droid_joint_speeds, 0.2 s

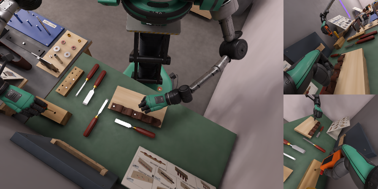R joints 106 71 -113 62 137 -75 -81, 494 -467 1051, 0 3 -100, 45 90 3, 36, tips 16 17 124, 22 68 126, 3 68 126, -13 65 121, -28 63 109. L joints 36 38 -56 100 95 -35 -53, 438 -35 927, 12 -48 -87, -22 84 -50, 0, tips 21 -44 81, 17 -48 125, 6 -44 74, -10 -40 66, -22 -39 60. Torso joints 337. Base. Camera 663 -55 1732, -33 2 -94, -5 100 4

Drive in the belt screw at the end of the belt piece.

[0.01, 0.01, 0.02, 0.02, -0.02, -0.02, 0.03, 0.79, -0.006, 0.000, 0.002, 0.000, 0.000, 0.000, 0.000, 0.000, 0.000, -0.002, -0.009, 0.000, 0.000, 0.000, 0.000, 0.00, 0.00, 0.00, 0.00, 0.00, 0.00, 0.00, 1.00, 0.000, 0.000, 0.000, 0.000, 0.000, 0.000, 0.000, 0.000, 0.000, 0.000, 0.000, 0.000, 0.000, 0.000, 0.000, 0.000, 0.000, 0.000, 0.00]
